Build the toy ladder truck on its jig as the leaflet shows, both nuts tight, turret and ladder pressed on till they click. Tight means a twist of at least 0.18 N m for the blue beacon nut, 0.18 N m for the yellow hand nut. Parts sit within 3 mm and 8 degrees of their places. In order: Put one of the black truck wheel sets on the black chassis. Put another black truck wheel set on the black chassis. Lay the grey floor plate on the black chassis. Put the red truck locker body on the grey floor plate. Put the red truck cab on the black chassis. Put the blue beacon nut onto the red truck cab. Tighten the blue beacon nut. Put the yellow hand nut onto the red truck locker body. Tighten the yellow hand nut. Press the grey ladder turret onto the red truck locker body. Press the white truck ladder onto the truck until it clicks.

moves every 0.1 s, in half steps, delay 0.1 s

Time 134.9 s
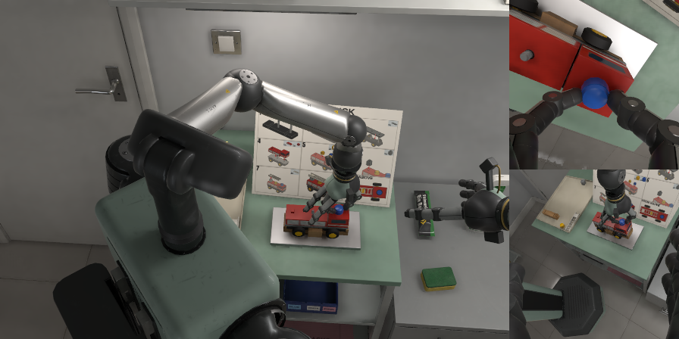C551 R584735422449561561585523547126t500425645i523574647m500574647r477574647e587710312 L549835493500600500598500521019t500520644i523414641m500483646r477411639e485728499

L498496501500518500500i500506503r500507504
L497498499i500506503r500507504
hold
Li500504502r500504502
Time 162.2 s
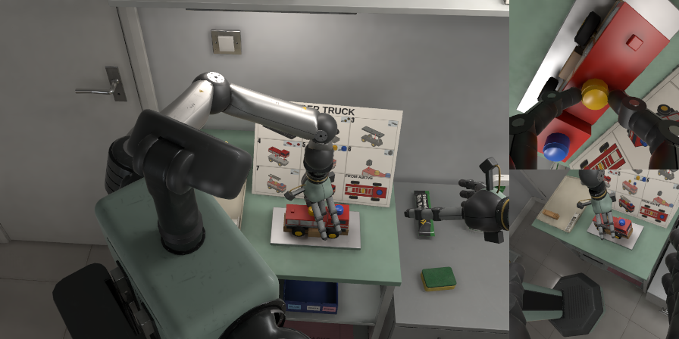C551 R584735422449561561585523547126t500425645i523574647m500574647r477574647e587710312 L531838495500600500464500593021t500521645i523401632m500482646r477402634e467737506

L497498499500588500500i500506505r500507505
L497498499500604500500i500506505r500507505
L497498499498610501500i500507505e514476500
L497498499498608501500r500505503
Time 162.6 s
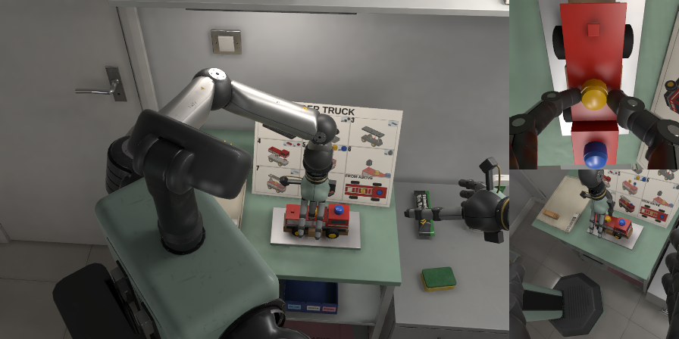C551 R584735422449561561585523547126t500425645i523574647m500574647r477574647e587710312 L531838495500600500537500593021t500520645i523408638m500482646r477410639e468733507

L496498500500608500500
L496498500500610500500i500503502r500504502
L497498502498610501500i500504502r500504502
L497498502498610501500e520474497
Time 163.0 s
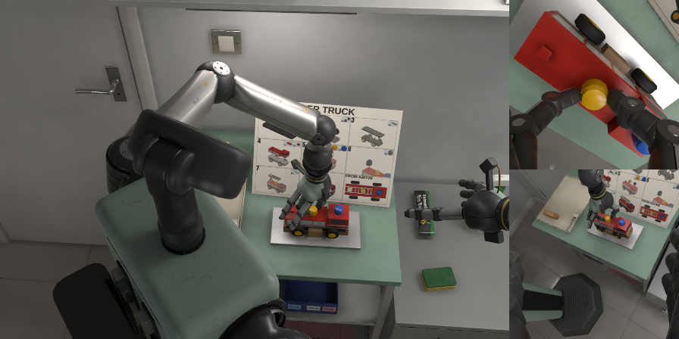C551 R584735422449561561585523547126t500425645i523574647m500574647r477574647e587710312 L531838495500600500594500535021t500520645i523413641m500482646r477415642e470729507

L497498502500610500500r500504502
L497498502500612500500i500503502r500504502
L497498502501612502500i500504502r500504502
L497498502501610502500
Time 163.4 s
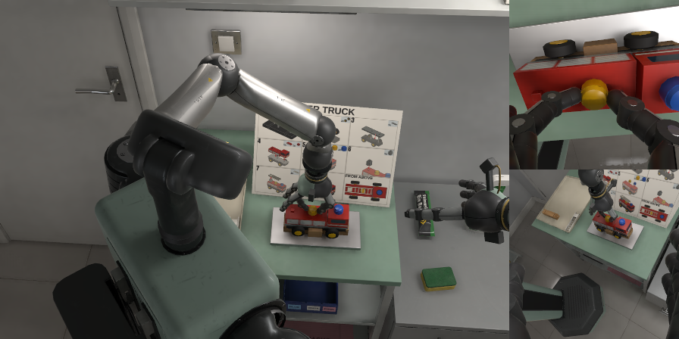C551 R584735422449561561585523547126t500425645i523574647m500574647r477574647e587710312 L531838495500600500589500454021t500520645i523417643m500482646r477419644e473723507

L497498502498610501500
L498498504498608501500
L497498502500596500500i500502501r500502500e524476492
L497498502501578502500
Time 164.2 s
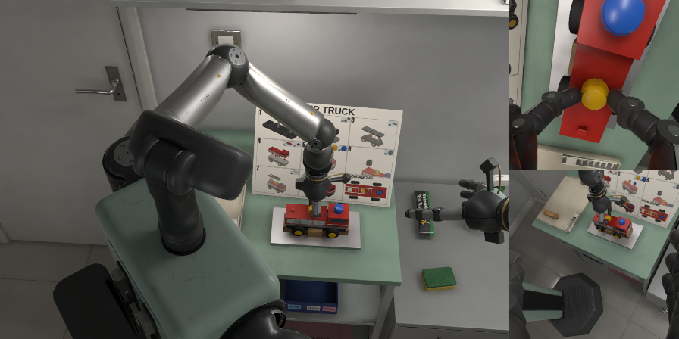C551 R584735422449561561585523547126t500425645i523574647m500574647r477574647e587711312 L531838495500600500509500400023t500521645i523421645m500481647r477422645e477716505

Lt500494498m500510497
Lt500499500m500501500
Lt500501500m500499500
hold
Lt500501500m500499500
L498500501i500498499m500498500r500498499
Lt500504500i500497498m500495500r500497499
Lt500505500i500487493r500489494
Li500484490m500496500r500486492
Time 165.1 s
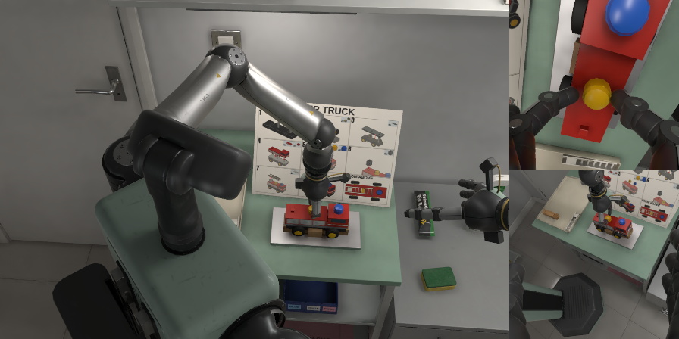C551 R584735422449561561585523547126t500425645i523574647m500574647r477574647e587711312 L531838495500600500510500400031t500526645i523417643m500477647r477419643e477716505

Lt500503499i500484489r500483490
Lt500501500i500490492
Lt500499500i500491493r500491493
L497498499500498500500t500499500i500493494r500495495
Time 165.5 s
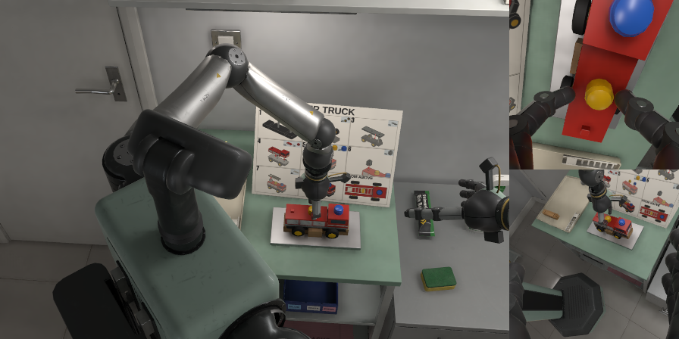C551 R584735422449561561585523547126t500425645i523574647m500574647r477574647e587711312 L531838496500600500510500400036t500528645i523403634m500475647r477401633e477716505

L497498499500492500500
L497496499499476498500i500497497
L498496497499454498500
L498496497502430499500r500494494
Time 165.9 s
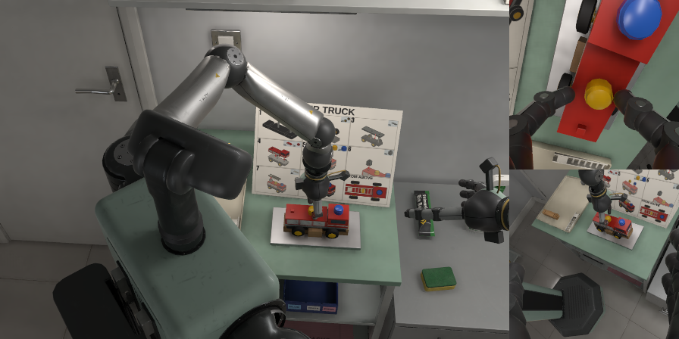C551 R584735422449561561585523547126t500425645i523574647m500574647r477574647e587711312 L531838495500600500529500404035t500528645i523398629m500475647r477402633e476717506

L496498498502408499500
L496498498500396500500
L498498497499390498500r500496496
L501498497501390497500
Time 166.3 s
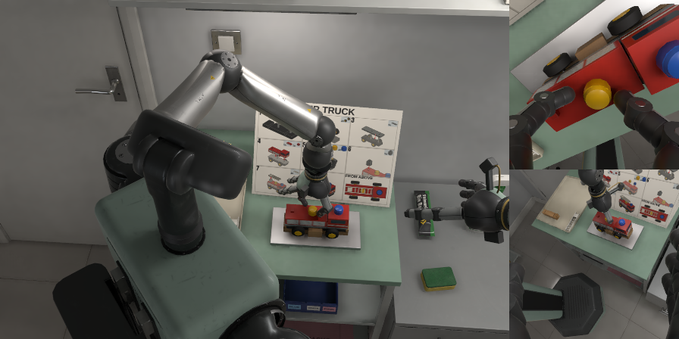C551 R584735422449561561585523547126t500425645i523574647m500574647r477574647e587711312 L531838495500600500586500450035t500528645i523397629m500475647r477401632e472722507

L497500499502390499500
L498500497502390499500e501520497
L498498497502390499500
L501498497502392499500r500496496
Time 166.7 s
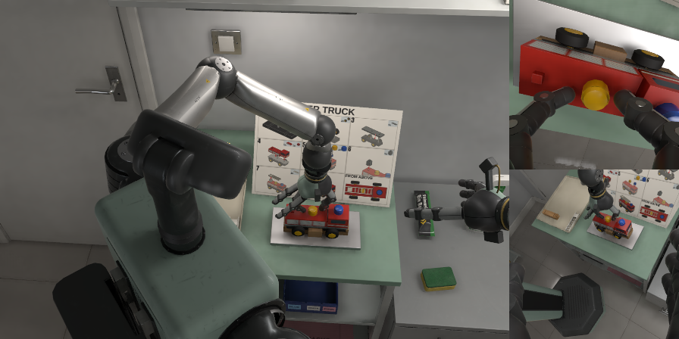C551 R584735422449561561585523547126t500425645i523574647m500574647r477574647e587711312 L531838495500600500595500531035t500528645i523397629m500475647r477402633e470727507

L498500497500390500500
L498498497499390498500
L499498498502390499500
L499498498502390499500r500496496
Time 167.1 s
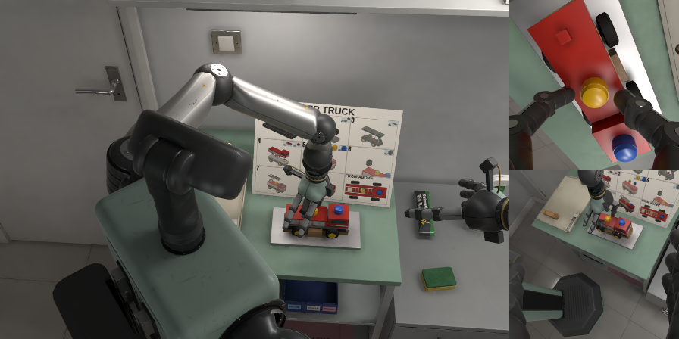C551 R584735422449561561585523547126t500425645i523574647m500574647r477574647e587711312 L531838495500600500542500591035t500528645i523397629m500475647r477402633e468733507

L501498497502390499500
L499500498500396500500e501516494
L499502498500410500500
L499502498501438497500r500496496
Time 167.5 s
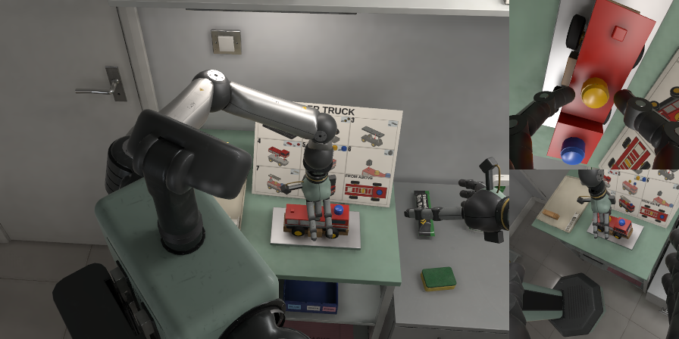C551 R584735422449561561585523547126t500425645i523574647m500574647r477574647e587710312 L532838495500600500467500594035t500528645i523397629m500475647r477402633e467736506

L499500498502472499500
L497498499500494500500
hold
Lr500496496
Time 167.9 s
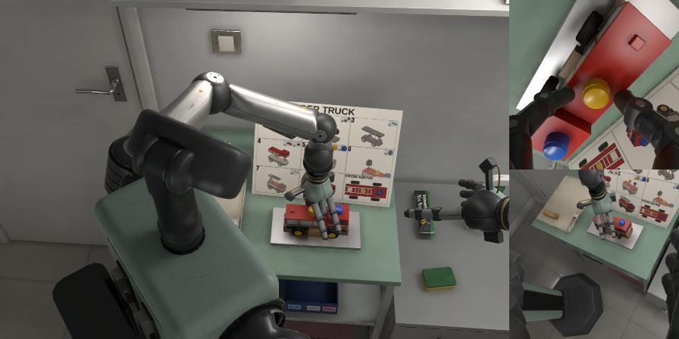C551 R584735422449561561585523547126t500425645i523574647m500574647r477574647e587710312 L532838495500600500455500589035t500528645i523397629m500475647r477402633e466737506

Lt500496500m500504500r500495496
Lt500495500m500505500
Lt500495500m500505500
Lt500495500m500505500
Lt500495500m500505500
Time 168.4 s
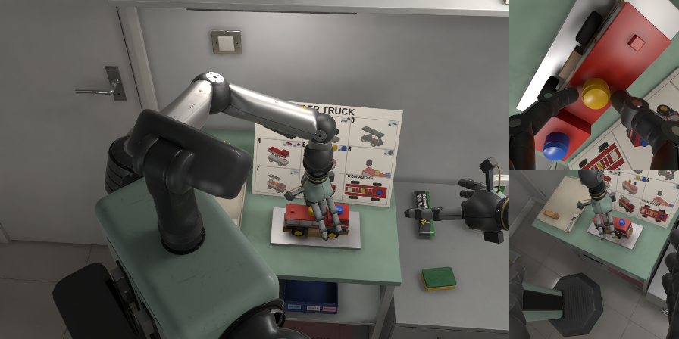C551 R584735422449561561585523547126t500425645i523574647m500574647r477574647e587710312 L532838495500600500455500589026t500524645i523397629m500479647r477399631e466737506

Lt500500499m500505500
Lt500499500m500502500
Lt500494498i500502502m500508497r500500499
Lt500488497i500506505m500515494r500503503
Lt500486495m500519491r500506505
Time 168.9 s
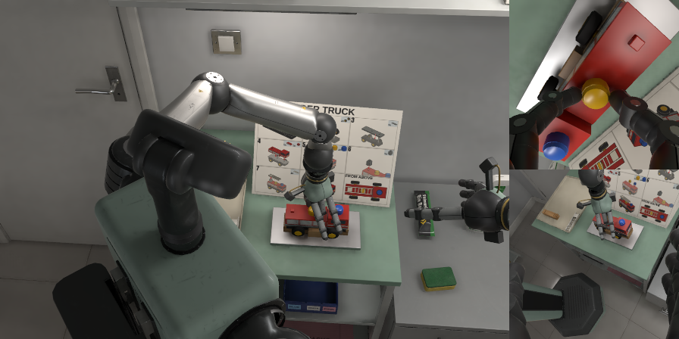C551 R584735422449561561585523547126t500425645i523574647m500574647r477574647e587710312 L532838495500600500455500589022t500522645i523398629m500482647r477399631e466737506

L499498498500518500500i500506505m500519492r500507506
L497498499500548500500t500486495i500506505m500519492r500507505
L496498498500578500500i500506505r500506504
L496498498500598500500i500507505r500504503
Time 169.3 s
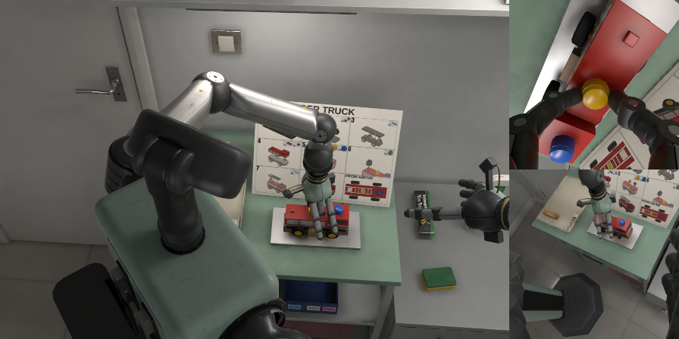C551 R584735422449561561585523547126t500425645i523574647m500574647r477574647e587710312 L531838495500600500487500599020t500521645i523406636m500483646r477410640e466736507

L497498499498606501500i500507504e514476500
L496498500498608501500
L496498500500610500500i500506503r500499499
L496498500500610500500i500507504
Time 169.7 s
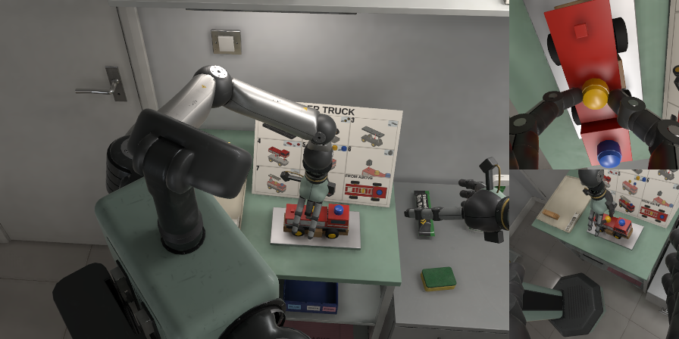C551 R584735422449561561585523547126t500425645i523574647m500574647r477574647e587710312 L531838495500600500556500583020t500521645i523413640m500483646r477411640e468731507

L497498502500610500500
L495498503500610500500i500506503r500502501e516472499
L495498503501610502500r500504502
L495498503499610503500
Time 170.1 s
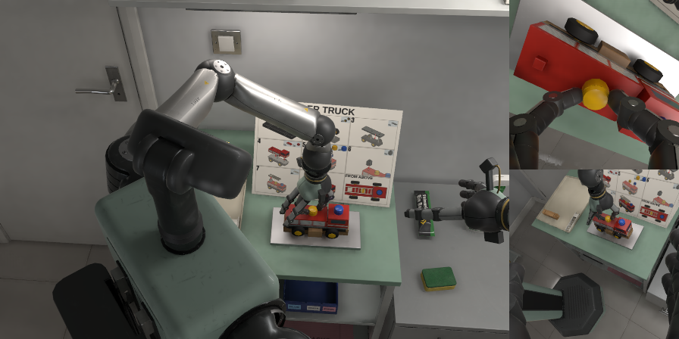C551 R584735422449561561585523547126t500425645i523574647m500574647r477574647e587710312 L531838495501600500599499515020t500521645i523420644m500483646r477412641e471726507

L495498503498610501500i500502501r500504502
L496498505500610500500r500504502
L496498505500610500500
L498498504499610503500r500504502
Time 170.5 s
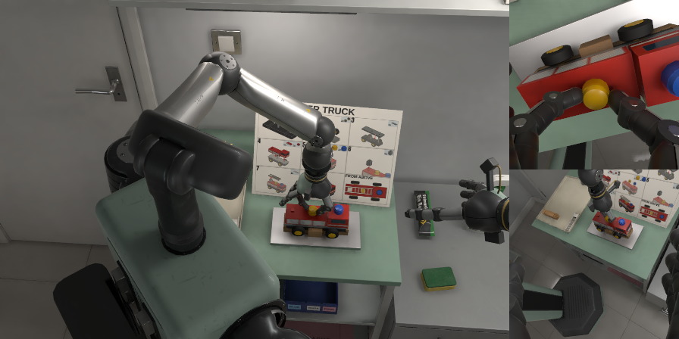C551 R584735422449561561585523547126t500425645i523574647m500574647r477574647e587710312 L531838495500600500577500437020t500521645i523422645m500483646r477417643e473721507

L498498504499604503500
L498498504500588500500e521474492
L497498502500562500500
L497498502500528500500r500502501
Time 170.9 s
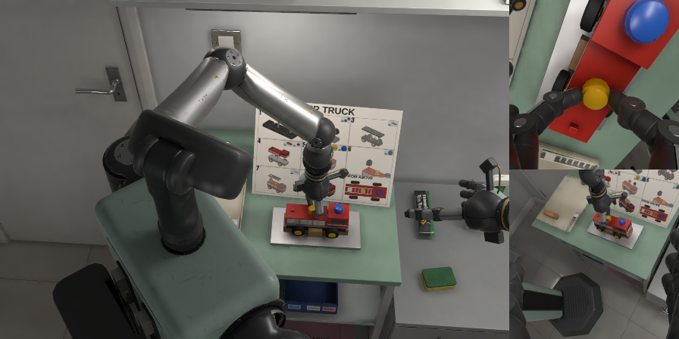C551 R584735422449561561585523547126t500425645i523574647m500574647r477574647e587710312 L531838495500600500516499401020t500521645i523422645m500483646r477420644e477716505

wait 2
Lt500490497m500514495
Lt500497499m500505498r500499500
Lt500501500m500499500
hold
Lt500501500m500499500
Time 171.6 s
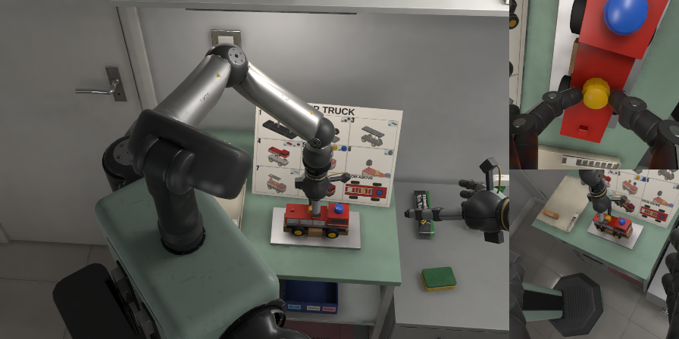C551 R584735422449561561585523547126t500425645i523574647m500574647r477574647e587710312 L531838496500600499509499400024t500524645i523422645m500481647r477420645e477716505

hold
Lt500502500m500497500
Lt500505500i500492496m500494500r500493496
Lt500506500i500486492m500494500r500489494
Li500483489r500483488
Li500485490r500486490
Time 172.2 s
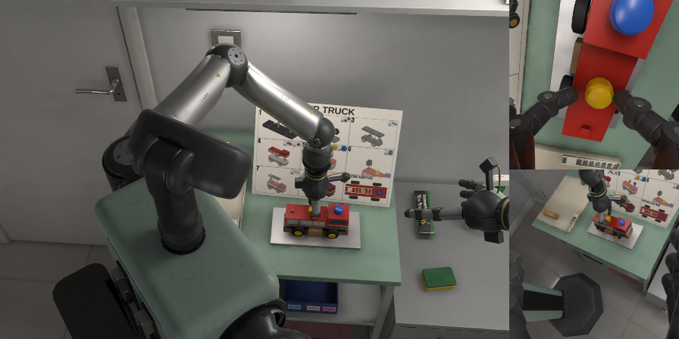C551 R584735422449561561585523547126t500425645i523574647m500574647r477574647e587710312 L531838496500600499510499400034t500528645i523414641m500476647r477412641e477716505

Lt500499500i500489492
Lt500498500i500493495
L497498499502494499500i500495496
L497498499502486499500t500498500r500495496
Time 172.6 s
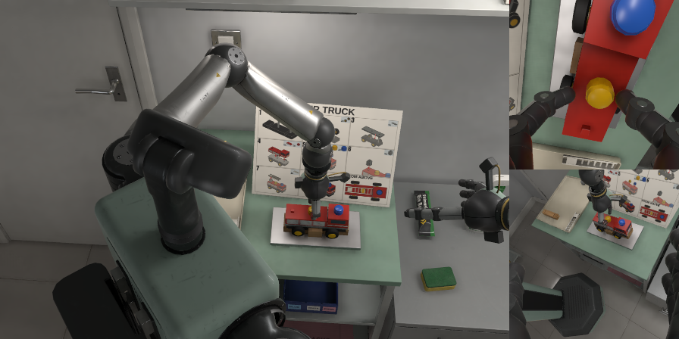C551 R584735422449561561585523547126t500425645i523574647m500574647r477574647e587710312 L531838496500600500510500401036t500529645i523400632m500475647r477405635e476716506

L496496498500466500500i500498498
L499496498500444500500
L499498498502420499500i500499499r500496496
L498498497502400499500r500497497
